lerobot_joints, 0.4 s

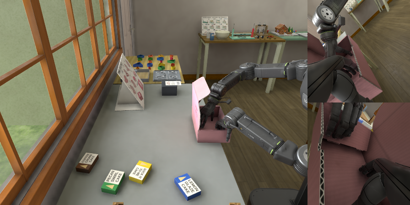R joints 70 45 -83 92 75 -45 1, 576 -138 13, 3 2 -100, 69 72 3, 81, tips 14 -11 102, 17 89 104, 3 90 105, -11 91 103, -24 88 86. L joints 60 27 -63 88 87 -67 -36, 514 6 42, 0 -7 -100, -7 100 -7, 66, tips 13 0 105, 18 -79 105, 4 -79 105, -10 -78 102, -23 -80 90. Torso joints 701. Base. Camera 825 894 706, 5 -88 -48, -100 -4 -2
{"right_j1.pos": 70.4, "right_j2.pos": 45.4, "right_j3.pos": -82.9, "right_j4.pos": 91.8, "right_j5.pos": 75.3, "right_j6.pos": -44.6, "right_j7.pos": 0.5, "right_grip.pos": 100, "right_thumb_x.pos": 13.5, "right_thumb_y.pos": -11.1, "right_thumb_z.pos": 102.2, "right_index_x.pos": 17.4, "right_index_y.pos": 89.1, "right_index_z.pos": 104.2, "right_middle_x.pos": 3.4, "right_middle_y.pos": 90.0, "right_middle_z.pos": 105.1, "right_ring_x.pos": -10.5, "right_ring_y.pos": 90.5, "right_ring_z.pos": 102.5, "right_little_x.pos": -23.5, "right_little_y.pos": 87.8, "right_little_z.pos": 85.8, "left_j1.pos": 60.2, "left_j2.pos": 27.1, "left_j3.pos": -62.7, "left_j4.pos": 88.2, "left_j5.pos": 86.6, "left_j6.pos": -67.0, "left_j7.pos": -36.4, "left_grip.pos": 82, "left_thumb_x.pos": 12.8, "left_thumb_y.pos": -0.1, "left_thumb_z.pos": 104.8, "left_index_x.pos": 18.3, "left_index_y.pos": -78.9, "left_index_z.pos": 105.1, "left_middle_x.pos": 3.7, "left_middle_y.pos": -79.2, "left_middle_z.pos": 105.0, "left_ring_x.pos": -9.9, "left_ring_y.pos": -78.0, "left_ring_z.pos": 102.4, "left_little_x.pos": -22.9, "left_little_y.pos": -80.0, "left_little_z.pos": 89.8, "t1.pos": 701.2, "forward.pos": 0.0, "left.pos": 0.0, "turn_left.pos": 0.0}

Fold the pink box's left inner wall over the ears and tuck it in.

{"right_j1.pos": 69.5, "right_j2.pos": 44.8, "right_j3.pos": -83.4, "right_j4.pos": 90.6, "right_j5.pos": 75.4, "right_j6.pos": -44.1, "right_j7.pos": 0.0, "right_grip.pos": 90, "right_thumb_x.pos": 15.3, "right_thumb_y.pos": -6.5, "right_thumb_z.pos": 103.3, "right_index_x.pos": 17.3, "right_index_y.pos": 89.2, "right_index_z.pos": 104.4, "right_middle_x.pos": 3.7, "right_middle_y.pos": 83.0, "right_middle_z.pos": 107.0, "right_ring_x.pos": -10.5, "right_ring_y.pos": 90.5, "right_ring_z.pos": 102.5, "right_little_x.pos": -23.4, "right_little_y.pos": 88.3, "right_little_z.pos": 85.3, "left_j1.pos": 65.5, "left_j2.pos": 21.4, "left_j3.pos": -66.9, "left_j4.pos": 72.2, "left_j5.pos": 91.1, "left_j6.pos": -69.4, "left_j7.pos": -48.2, "left_grip.pos": 80, "left_thumb_x.pos": 12.7, "left_thumb_y.pos": 0.0, "left_thumb_z.pos": 104.8, "left_index_x.pos": 18.0, "left_index_y.pos": -78.6, "left_index_z.pos": 105.6, "left_middle_x.pos": 3.4, "left_middle_y.pos": -75.8, "left_middle_z.pos": 105.9, "left_ring_x.pos": -10.5, "left_ring_y.pos": -79.1, "left_ring_z.pos": 102.6, "left_little_x.pos": -22.8, "left_little_y.pos": -80.4, "left_little_z.pos": 90.0, "t1.pos": 700.7, "forward.pos": 0.0, "left.pos": -0.1, "turn_left.pos": 0.0}
